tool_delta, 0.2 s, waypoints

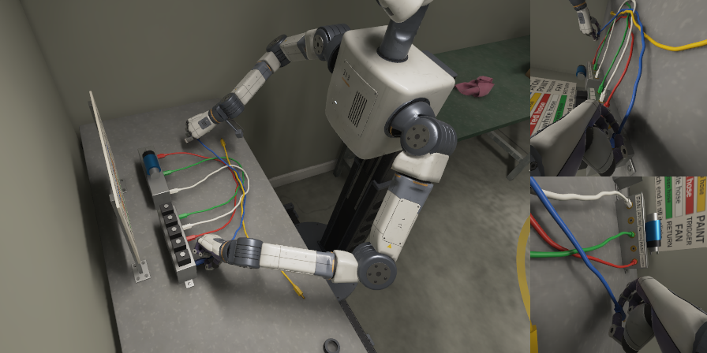R -195 989 1021, -46 78 42, -67 0 -74, 2, tips 18 34 106, 19 58 107, 6 44 64, -10 41 57, -22 41 51. L -95 991 492, -50 84 -23, 41 0 -91, 0, tips 18 -37 105, 19 -54 107, 7 -45 62, -10 -42 56, -22 -42 51. Base. Camera 1026, 7 76 64, 100 -9 0

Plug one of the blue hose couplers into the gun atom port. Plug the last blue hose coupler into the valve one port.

R496515482495511490498t501509495i501491495m500500500r500501499l500500500 L496500501500500500500t502482490i504516489m500501501r499500500l500500500 B500500500
